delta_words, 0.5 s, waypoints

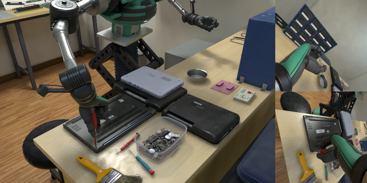R -146 495 599, 12 96 -25, 5 24 97, 10, tips 16 33 124, 24 58 125, 6 57 125, -10 44 56, -22 42 51. L 365 377 1314, -19 2 -98, -98 3 20, 42, tips 15 -18 124, 23 -75 126, 6 -75 125, -10 -40 66, -21 -39 60. Base. Camera 584, -1 51 86, 100 2 0

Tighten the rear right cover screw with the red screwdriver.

R near 2 close 9t501518494i498492497m500496498r500500500l500500500 L right 0 open 1t500500500i500500500m500500500r500500500l500500500 B500500500
